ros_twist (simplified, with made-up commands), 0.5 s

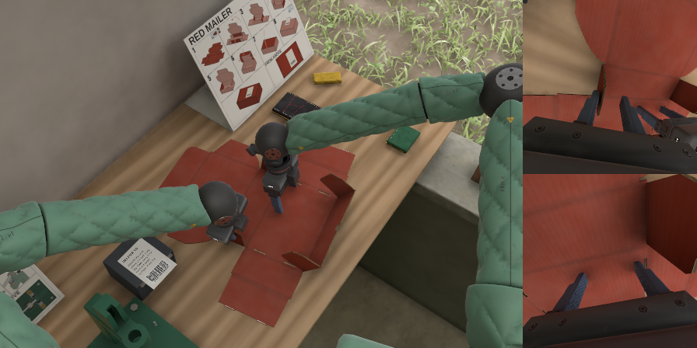R 705 -178 16, -13 -12 -98, 66 -76 0, 80. L 640 -13 68, 20 -23 -95, 62 -72 30, 35. Base. Camera 41 175 1149, 54 -23 -81, -40 -92 0

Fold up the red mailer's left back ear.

right_twist: {linear: {x: 0.000, y: 0.000, z: 0.000}, angular: {x: 0.00, y: 0.00, z: 0.00}}
right_gripper: {position: 0.080}
left_twist: {linear: {x: 0.060, y: -0.072, z: -0.065}, angular: {x: -0.33, y: -0.29, z: 0.00}}
left_gripper: {position: 0.032}
cmd_vel: {linear: {x: 0.000, y: 0.000}, angular: {z: 0.000}}
